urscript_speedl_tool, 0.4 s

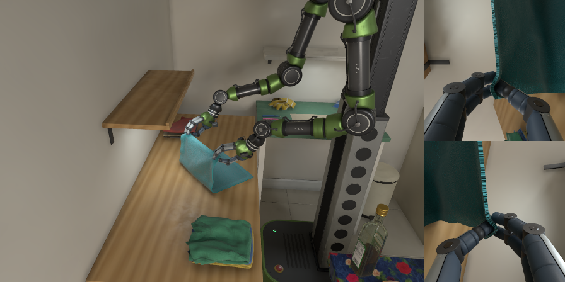R -119 721 1306, -78 30 -55, -24 -95 -18, 0, tips 0 -10 146, 12 4 147, -12 4 147. L 13 722 1092, -95 30 0, 30 95 0, 0, tips 0 7 145, 12 -4 147, -12 -6 147. Base. Camera 891, 0 51 86, 100 1 0

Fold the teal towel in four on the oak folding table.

speedl(in_tool([0.008, -0.068, -0.089, 0.18, 0.00, 0.01]), a=5) # right
rq_move(255) # right
set_thumb([0.000, 0.000, 0.000]) # right
set_index([0.000, 0.000, 0.000]) # right
set_middle([0.000, 0.000, 0.000]) # right
speedl(in_tool([0.055, 0.066, -0.077, -0.18, 0.00, -0.01]), a=5) # left
rq_move(255) # left
set_thumb([0.000, 0.000, 0.000]) # left
set_index([0.000, 0.000, 0.000]) # left
set_middle([0.000, 0.000, 0.000]) # left
set_base([0.000, 0.000, 0.000])
